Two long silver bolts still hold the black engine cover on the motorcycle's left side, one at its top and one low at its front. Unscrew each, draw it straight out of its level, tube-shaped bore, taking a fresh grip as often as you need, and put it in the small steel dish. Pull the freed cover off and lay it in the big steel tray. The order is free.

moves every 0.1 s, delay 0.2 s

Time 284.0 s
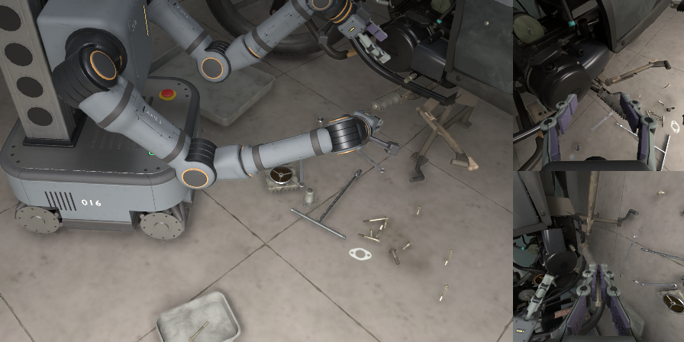C546 R573722499549551571462585464005e469718466 L583698552576564504494514401079e476712554

R463524447485510509500 L519495505523507498500
R462526449484510509500 L520497505523507497500
R460527451483511509500 L521499504522508495500
R459529453483511509500 L521500503522508494500
R457530455483512508500 L521502503522508493500
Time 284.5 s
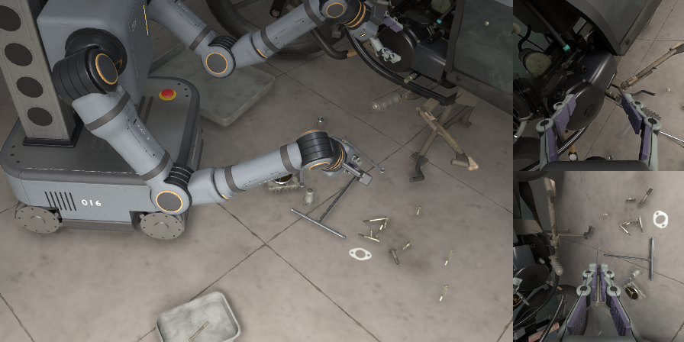C546 R556733474549573547444568453005e454726451 L593696554580558519484549414079e480707553

R457531456483512508500 L520504502522508492500
R456532457482513508500 L519507500521508491500
R455532458482513508500 L518509499521508491500
R454533459482514507500 L517510497521508491500
R453532460482513507500 L515511496521508491500
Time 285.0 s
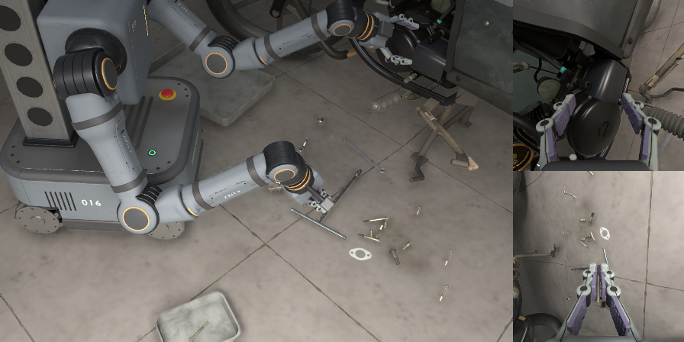C546 R539745457547586521430551450005e441730443 L601698554587543524482573434079e479707553

R453532460482513506500 L513513493521508491500
R453531460482513506500 L511515491521508492500
R452531460482514506500 L510515489521508493500
R451530460481513506500 L509516489521507495500
R451529460481513505500 L508515489521506496500
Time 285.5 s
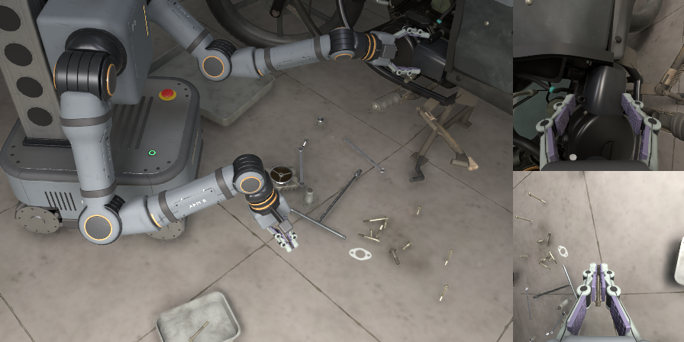C546 R519759440540591490417531454005e421731436 L607704552594525525486591462079e477710554

R450528459481512505500 L506513490519504497500
R450527459482513505500 L505509491516502498500
R450526459482512506500 L503506493513501499500
R450525459483512506500 L502502496510500499500
R452525460484512506500 L501501498506499500500
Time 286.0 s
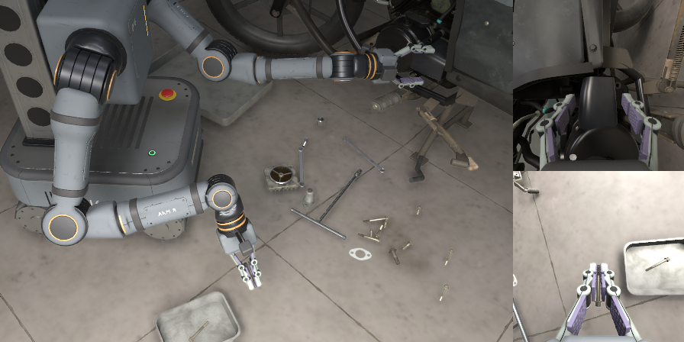C546 R498772423529587459407514465005e403727433 L611710547596513524489599490079e477710553

R455525462485512505500
R466527470488509504500
R479530482 L500499501500500500500
R491530493
R497526499
